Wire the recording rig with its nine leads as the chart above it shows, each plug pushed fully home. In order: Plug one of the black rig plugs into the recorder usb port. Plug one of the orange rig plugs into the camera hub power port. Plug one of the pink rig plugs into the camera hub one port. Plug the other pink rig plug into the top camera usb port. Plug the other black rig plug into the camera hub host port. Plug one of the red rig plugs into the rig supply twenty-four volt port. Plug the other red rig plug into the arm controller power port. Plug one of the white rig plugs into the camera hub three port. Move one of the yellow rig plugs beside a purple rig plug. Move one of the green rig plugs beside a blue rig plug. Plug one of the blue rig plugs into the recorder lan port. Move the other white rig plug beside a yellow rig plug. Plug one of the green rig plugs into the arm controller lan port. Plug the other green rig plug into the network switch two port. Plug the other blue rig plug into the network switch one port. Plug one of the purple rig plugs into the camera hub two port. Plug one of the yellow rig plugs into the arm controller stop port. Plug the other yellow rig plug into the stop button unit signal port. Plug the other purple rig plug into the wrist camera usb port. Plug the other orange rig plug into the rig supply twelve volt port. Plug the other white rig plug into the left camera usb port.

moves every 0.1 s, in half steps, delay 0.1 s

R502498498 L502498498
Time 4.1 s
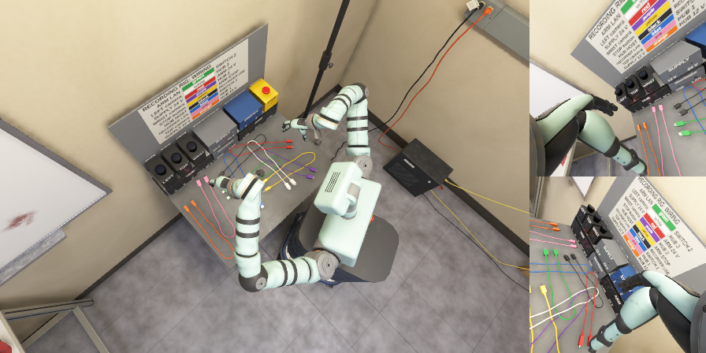C568 R543745399500600500410500543081t513490603i518589604m503590605e609731441 L478728333500600500590500457080t513510603i518411604m503410605e503724260

R504492498 L504490498
R506478498e506482496 L506478496e512476496
R506464496502500502500e512464494 L508464496502500502500e520454490
R508452494e514452492 L510450494e522446492
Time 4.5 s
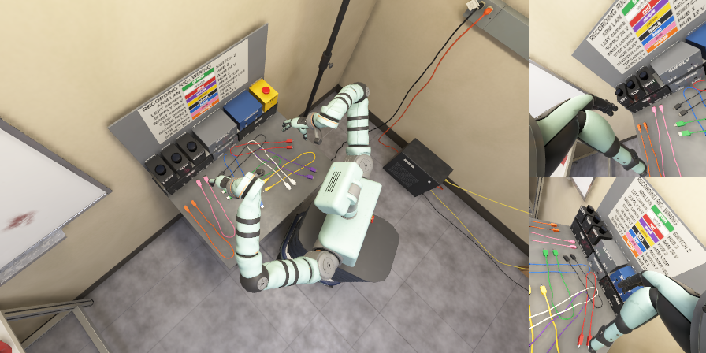C568 R543743399500600500410500543081t513490603i518589604m503590605e609729441 L478725333500600500590500457080t513510603i518411604m503410605e505722260

R508446496e512450490 L508444494e520446502
R502450498e510454492 L504450498e516450506
R498456500e508456492 L498458500e512456504
R498464500e510458494 L498464500e510460500
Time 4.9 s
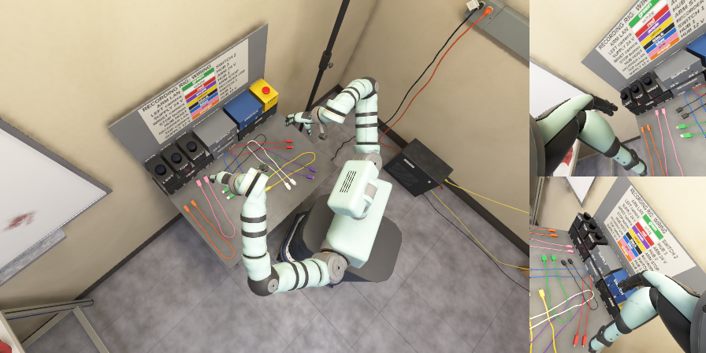C568 R544730398499600501410499543081t513490603i518589604m503590605e613716438 L479712332500600501590501457080t513510603i518411604m503410605e511707258

R500462500e510458494 L500462500500500502500e512458500
R502458498e510458494 L502458498e512458502
R504458498e508458494 L504458498e510460504
R502460498e508458494 L502462498e510460504
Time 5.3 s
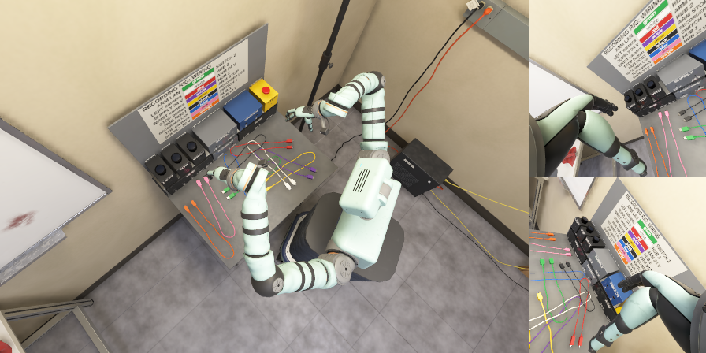C568 R544723398499600501410499543081t513490603i518589604m503590605e615708437 L479705332499600500590501457080t513510603i518411604m503410605e513699258

R500462500e506460494 L500464500e510462504
R498464500e506462494 L498466500e508464504
R498464500e506460494 L498464500e508464504
R500464498e506460496 L500464498500500498500e506464504
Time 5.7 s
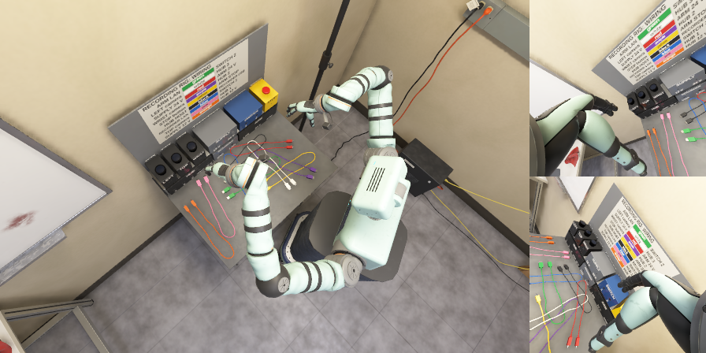C568 R544715399500600501410499543081t513490603i518589604m503590605e617699435 L478697333499600500590501457080t513510603i518411604m503410605e516690259

R500466498e506460496 L500466498e506464504
R500472500500500500500e506462496 L500474500e504466502
R498484500e502478498 L498486500e500482502
R498494500498500500500
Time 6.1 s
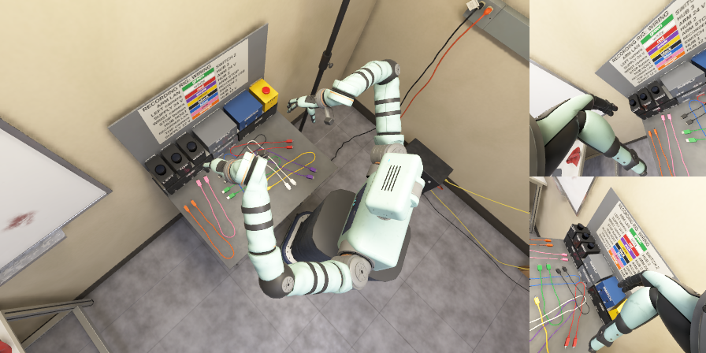C568 R543709399500600500410499543081t513490603i518589604m503590605e619690434 L478691333500600500590500457080t513510603i518411604m503410605e517682259

hold
R500496500500500500500 L500496500500500500500
hold
hold
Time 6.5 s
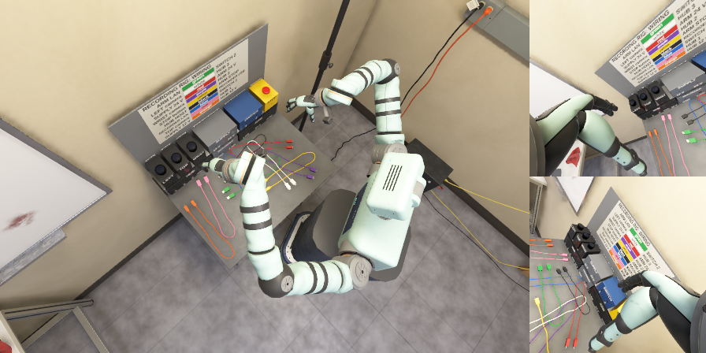C568 R542709399500600500410500543081t513490603i518589604m503590605e619689434 L477692333500600500590500457080t513510603i518411604m503410605e517682259

R506494496
L504494496i499500500m500510501
Li497500500m500537490
Li496500500m501549469
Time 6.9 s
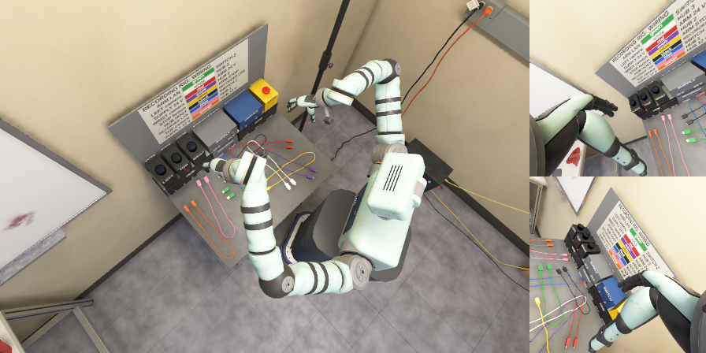C568 R543709399500600500410500543081t513490603i518589604m503590605e619689434 L478691333500600500590500457080t513510603i517411604m503417606e517682259

Li496500500m502537462
Lm501516471
hold
Lm500502494
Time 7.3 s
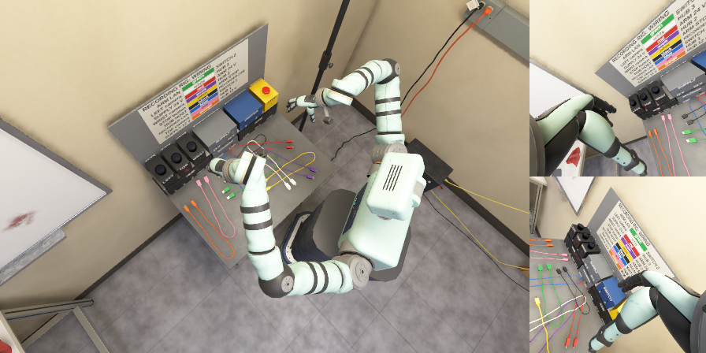C568 R543709399500600500410500543081t513490603i518589604m503590605e619689434 L477691333500600500590500457060t513510603i513412604m505462568e517682259

Lm500501496
hold
Ri498500500m500490501
Ri497500500m500463490
